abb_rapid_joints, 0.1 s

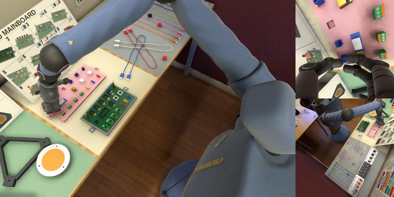R joints 121 6 -114 90 -57 12 20, 853 186 766, 33 18 -93, -89 39 -24, 3, tips 0 -15 159, 15 13 161, -15 6 158. Torso joints 321. Base. Camera 233 352 1618, 27 -44 -85, -83 -56 3
MoveAbsJ [120.9,6.0,-113.8,90.4,-56.8,11.8,19.6], vmax, fine, tool0;
g_MoveTo 2.5;
Set_thumb [0.0,-15.3,158.7];
Set_index [15.2,13.3,160.8];
Set_middle [-15.2,6.3,157.6];
Set_torso [321.0];
Set_base [0.0,0.0,0.0];

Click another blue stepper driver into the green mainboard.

MoveAbsJ [121.4,6.2,-113.5,90.4,-57.2,12.3,19.5], vmax, fine, tool0;
g_MoveTo 0.0;
Set_thumb [0.0,-9.4,155.6];
Set_index [15.2,6.0,157.5];
Set_middle [-15.2,5.4,157.6];
Set_base [0.0,0.1,0.0];
